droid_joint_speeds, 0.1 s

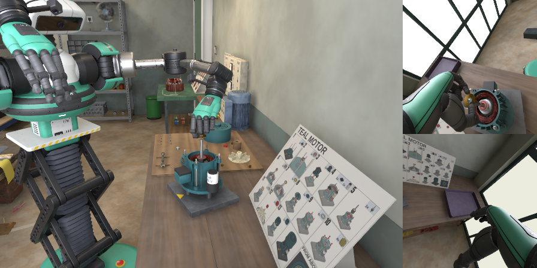R joints 109 60 -69 113 -99 95 -129, 461 -212 424, 0 0 -100, 100 0 0, 96, tips 15 -12 123, 21 106 124, 4 106 125, -13 107 122, -28 104 102. L joints 98 48 -95 76 125 -70 -59, 547 193 220, -3 1 -100, -17 99 1, 14, tips 17 -26 107, 18 -65 108, 6 -45 65, -10 -42 58, -22 -41 52. Torso joints 305. Base. Camera 1041 -469 539, -56 75 -35, 80 60 0

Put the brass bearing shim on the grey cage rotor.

[0.00, -0.01, 0.00, 0.00, 0.00, 0.00, 0.00, 0.00, 0.000, 0.000, 0.000, 0.000, 0.000, 0.000, 0.000, 0.000, 0.000, 0.000, 0.000, 0.000, 0.000, 0.000, 0.000, -0.04, 0.12, 0.03, 0.14, 0.00, 0.12, -0.05, 1.00, -0.016, 0.001, -0.002, 0.000, 0.000, 0.000, 0.000, 0.000, 0.000, 0.000, 0.000, 0.000, 0.000, 0.000, 0.000, 0.000, 0.000, 0.000, 0.00]
